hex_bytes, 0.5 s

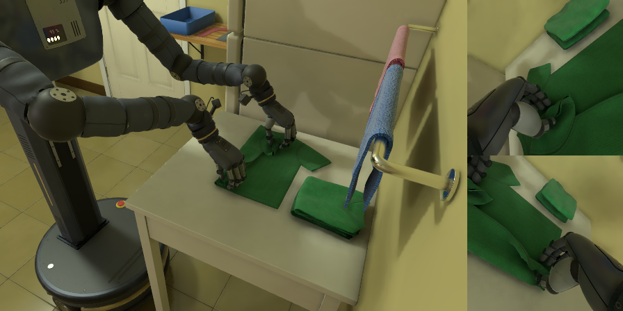R 10 599 671, 0 100 0, 90 0 -43, 24, tips 15 27 125, 21 66 126, 4 66 125, -12 66 122, -27 69 109. L 161 594 838, 0 100 0, -88 0 47, 23, tips 15 -28 125, 21 -66 126, 4 -66 125, -12 -66 122, -27 -68 109. Base. Camera 1422, 2 61 79, 100 -4 0

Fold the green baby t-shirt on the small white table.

7F89067F17FD801803ADE7FF7E380280081D8048008268008008228007FF8218007F06FF7F1800800800A867FE8247FE8017DB8008007CC7FF8007DC8007FF7DD800800800800
